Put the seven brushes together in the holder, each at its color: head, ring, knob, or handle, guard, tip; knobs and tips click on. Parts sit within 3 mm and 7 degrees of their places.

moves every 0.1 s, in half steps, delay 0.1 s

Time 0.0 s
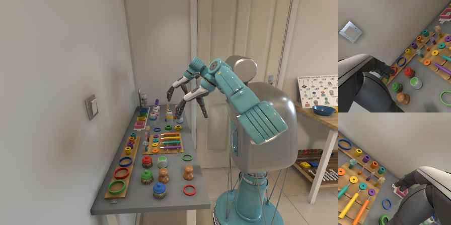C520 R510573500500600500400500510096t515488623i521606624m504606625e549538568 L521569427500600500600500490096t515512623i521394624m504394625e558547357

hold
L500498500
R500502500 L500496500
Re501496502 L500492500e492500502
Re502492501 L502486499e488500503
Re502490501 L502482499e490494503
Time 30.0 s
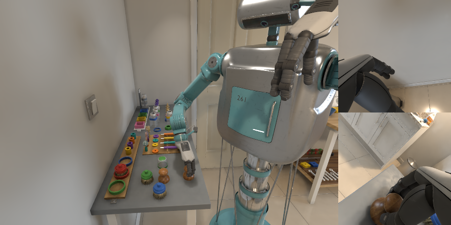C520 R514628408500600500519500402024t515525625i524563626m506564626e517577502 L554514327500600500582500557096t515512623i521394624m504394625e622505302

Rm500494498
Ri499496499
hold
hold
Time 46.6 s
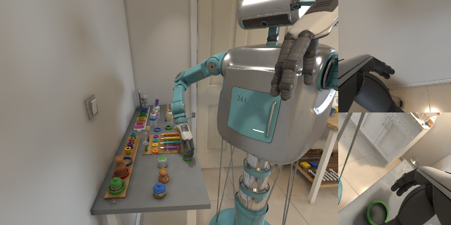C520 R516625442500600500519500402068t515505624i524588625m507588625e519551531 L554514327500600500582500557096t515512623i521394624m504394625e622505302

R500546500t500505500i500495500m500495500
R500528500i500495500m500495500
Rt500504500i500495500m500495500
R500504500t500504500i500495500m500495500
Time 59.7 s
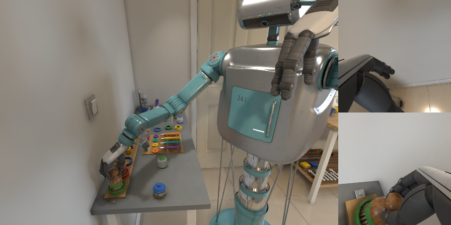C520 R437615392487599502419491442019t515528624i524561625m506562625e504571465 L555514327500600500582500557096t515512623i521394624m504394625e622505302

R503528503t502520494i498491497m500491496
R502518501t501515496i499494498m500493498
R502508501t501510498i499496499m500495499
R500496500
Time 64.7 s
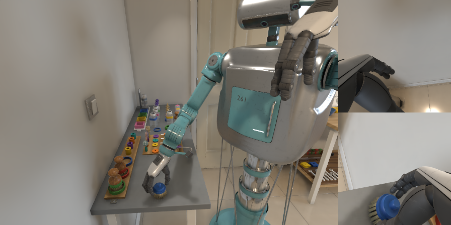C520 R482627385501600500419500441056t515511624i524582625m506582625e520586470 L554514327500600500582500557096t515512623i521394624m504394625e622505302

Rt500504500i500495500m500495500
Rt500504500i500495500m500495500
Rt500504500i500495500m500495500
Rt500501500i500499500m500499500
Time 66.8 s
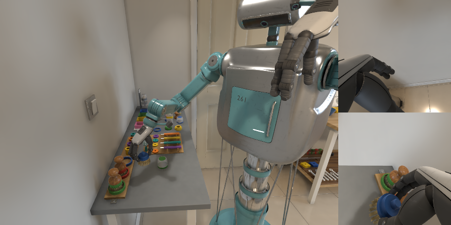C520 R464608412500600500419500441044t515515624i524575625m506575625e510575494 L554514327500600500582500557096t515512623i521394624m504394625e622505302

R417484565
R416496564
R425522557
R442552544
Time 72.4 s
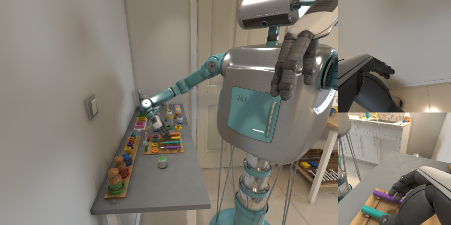C520 R492619475558582501502500400039t515520624i524574626m506574626e521559527 L554514327500600500582500557096t515512623i521394624m504394625e622505302

hold
hold
R506520500t500503500i500496500m500497500
R515538500500498500500t500505500i500494500m500495500
R515546500i500494500m500495500
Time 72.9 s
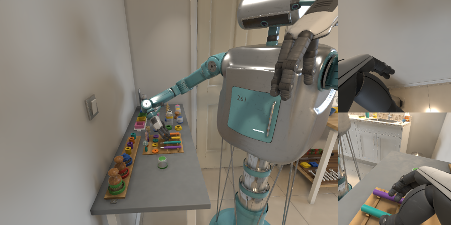C520 R492621475558582501502500400038t515520624i524573626m506573626e521560527 L554514327500600500582500557096t515512623i521394624m504394625e622505302

R510544499t500504500i500494500m500494500
R504534499t500504500i500494500m500494500
R502520499t500504500i500494500m500494500
R500508500t500504500i500494500m500494500
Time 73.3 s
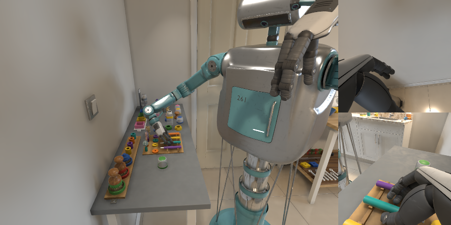C520 R494630475558581502502500400025t515526624i524565626m506566626e522565524 L554514327500600500582500557096t515512623i521394624m504394625e622505302

Rt500504500i500494500m500494500
Rt500504500i500494500m500494500
Rt500504500i500494500m500494500
Rt500505500i500499499m500494499
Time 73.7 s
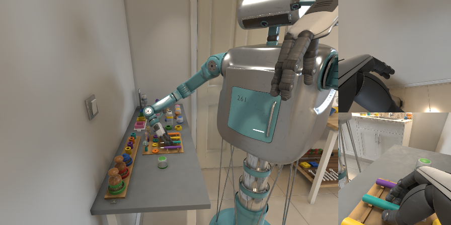C520 R494631475558582502503500400014t515530624i524559626m506559626e522565524 L554514327500600500582500557096t515512623i521394624m504394625e622505302

Rt500502500i499497499m500499499
Rt500506498i499495498m500498498
Rt501509497i499493498m500496498
Rt500508497m500496498
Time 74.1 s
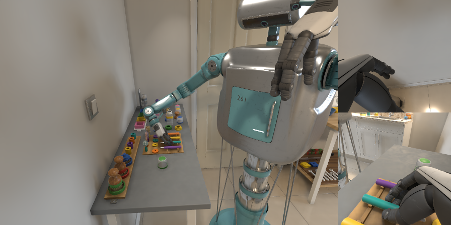C520 R494631475558582502502500400012t515531625i524558626m506558626e522565524 L554514327500600500582500557096t515512623i521394624m504394625e622505302

Rt500507498
hold
R501488502
R501466502
R491448505500502508500
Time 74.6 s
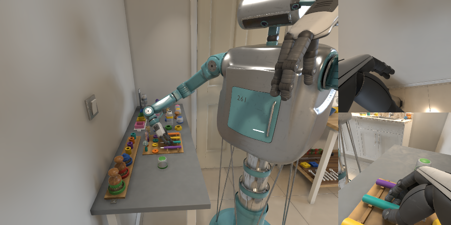C520 R494630475558582502502500400011t515531624i525557626m506557625e522565524 L554514327500600500582500557096t515512623i521394624m504394625e622505302

R477440509503506518500t501508498i499495499
R466446512508508527500t502508498e501438541
R460458513509510533500e504442536
R456468515510512535500
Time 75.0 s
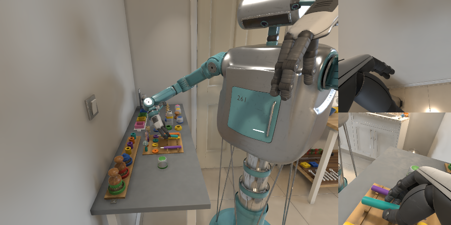C520 R490619477548588502499503400011t515531624i525556626m506557625e523555532 L554514327500600500582500557096t515512623i521394624m504394625e622505302

R456472515510512535500
R456472515510512535500
R457472517510512535500
R457474517510512535500
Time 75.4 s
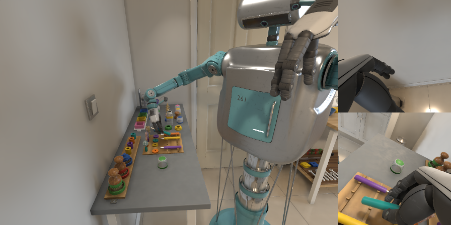C520 R480613480524597506489509401011t515531624i525556626m506557625e526547537 L554514327500600500582500557096t515512623i521394624m504394625e622505302

R456476515510512535500
R456474515510512535500
R456474515510512535500
R456474515510512537500
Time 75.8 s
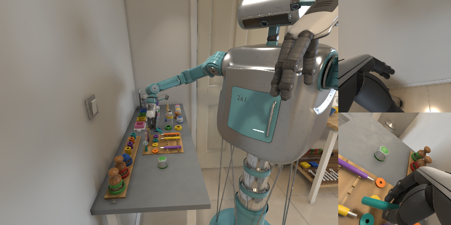C520 R469607483500599512477511403011t515531624i525556626m506557625e531547540 L554514327500600500582500557096t515512623i521394624m504394625e622505302

R456476515510512537500
R456476515510512535500
R456478515510512535500
R456478515510512535500
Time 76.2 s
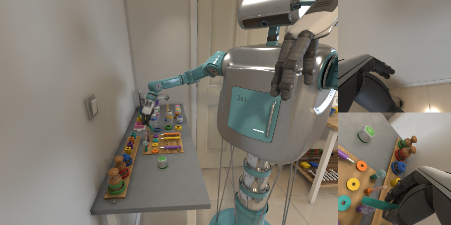C520 R459602487476595520466511407011t515531624i525556626m506557625e535548541 L554514327500600500582500557096t515512623i521394624m504394625e622505302

R456476515510512535500
R456476513510510537500
R456478513512510536500
R456484515512512534500
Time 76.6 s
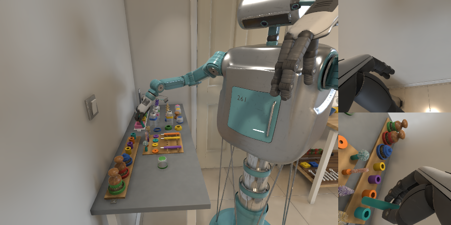C520 R449597490455584529456507411011t515531624i525556626m506557625e537552540 L554514327500600500582500557096t515512623i521394624m504394625e622505302

R454492515510512535500
R458516514510512535500
R464550512509510531500t503509498i498494498
R475566507506506521500t503510497i498494497
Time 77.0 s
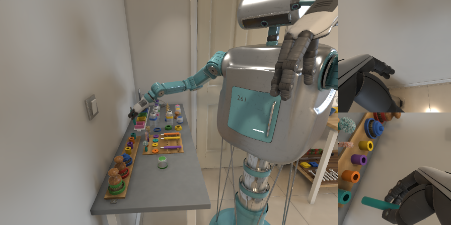C520 R439595493439568540447501415011t515531624i525556626m506557625e539560536 L554514327500600500582500557096t515512623i521394624m504394625e622505302

R488562501t503511497i498493497m500496499
R498540499
R500518500t502511497
hold
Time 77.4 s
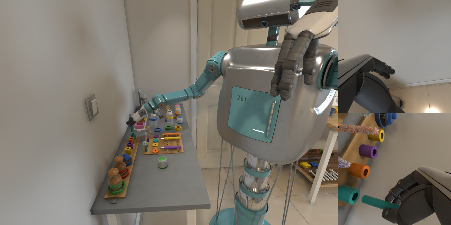C520 R435606494434561543444498417010t516531624i524557626m507557625e541570530 L554514327500600500582500557096t515512623i521394624m504394625e622505302

hold
hold
R502510501
R502518501502502499500
R502522501
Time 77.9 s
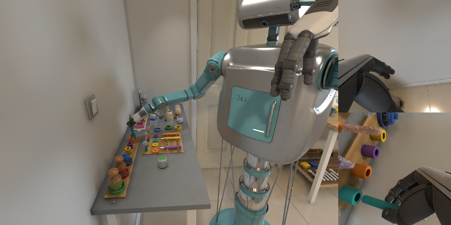C520 R435608494434561543445498417010t516531624i524557626m507557626e542570529 L554514327500600500582500557096t515512623i521394624m504394625e622505302

R501520502
R500512500
hold
hold
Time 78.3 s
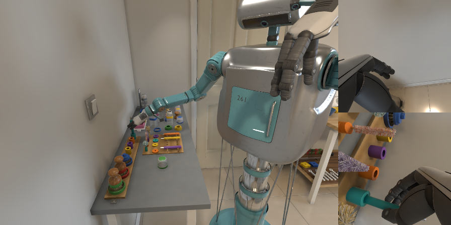C520 R435611495434561544444499417010t516531624i524557626m507557626e542572528 L554514327500600500582500557096t515512623i521394624m504394625e622505302

hold
R500516500
R500530500
R500536500
R500532500
